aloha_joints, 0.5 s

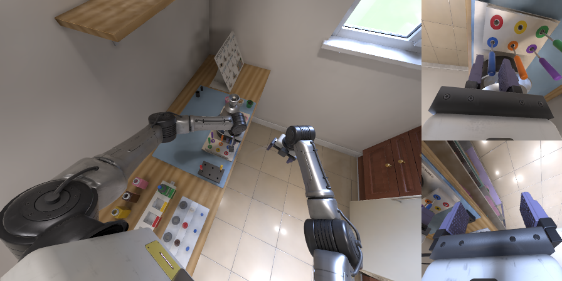R joints 58 5 -58 57 49 -93 41, 628 -45 1030, 0 0 -100, 0 -100 0, 94. L joints 54 28 -71 74 59 -83 59, 573 191 955, -1 3 -100, -27 96 3, 30. Torso joints 612. Base. Camera 209 41 1662, 36 30 -88, 64 -77 0
[0.935, 0.488, -1.245, 1.288, 1.023, -1.446, 1.027, 0.32, 1.017, 0.094, -1.018, 0.996, 0.849, -1.626, 0.722, 1.00, 0.612, 0.000, 0.000, 0.000]

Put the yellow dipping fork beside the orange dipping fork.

[0.971, 0.557, -1.254, 1.485, 1.059, -1.529, 1.074, 0.32, 1.016, 0.094, -1.018, 0.997, 0.849, -1.626, 0.723, 1.00, 0.612, 0.000, 0.000, 0.000]
